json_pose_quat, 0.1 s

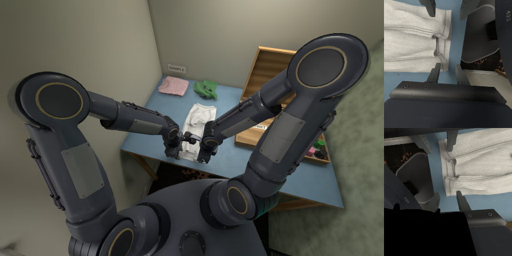R 276 -131 64, 6 10 -99, 86 -50 0, 41. L 323 -29 47, -7 -11 -99, -87 50 1, 37. Base. Head -15 57. Camera 40 -19 706, 52 -14 -84, -26 -97 0
{"right": {"position": [0.276, -0.131, 0.064], "rotation": [0.028, -0.865, -0.497, -0.053], "gripper": 0.041}, "left": {"position": [0.323, -0.029, 0.047], "rotation": [0.056, 0.499, -0.865, 0.029], "gripper": 0.037}, "base": [0.000, 0.000, 0.000], "head": [-0.261, 0.995]}

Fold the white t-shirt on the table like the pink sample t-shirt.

{"right": {"position": [0.272, -0.127, 0.049], "rotation": [0.029, -0.866, -0.496, -0.053], "gripper": 0.037}, "head": [-0.259, 0.995]}
